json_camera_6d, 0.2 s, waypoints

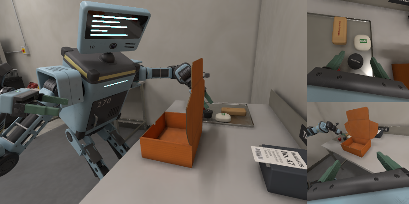R -283 13 483, 93 17 33, 29 22 -93, 110. L 304 12 878, 57 81 -10, -55 29 -78, 78. Base. Camera 376, -8 -95 -30
{"right": {"position": [-0.283, 0.013, 0.483], "rotation": [0.235, -0.959, -0.157, 0.292, 0.224, -0.930], "gripper": 0.110}, "left": {"position": [0.304, 0.012, 0.878], "rotation": [0.607, -0.504, -0.614, -0.552, 0.289, -0.783], "gripper": 0.078}, "base": [0.000, 0.000, 0.000]}

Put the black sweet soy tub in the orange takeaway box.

{"right": {"position": [-0.283, 0.013, 0.483], "rotation": [0.235, -0.959, -0.157, 0.292, 0.224, -0.930], "gripper": 0.110}, "left": {"position": [0.304, 0.021, 0.881], "rotation": [0.607, -0.504, -0.614, -0.552, 0.289, -0.782], "gripper": 0.078}, "base": [0.000, 0.000, 0.000]}
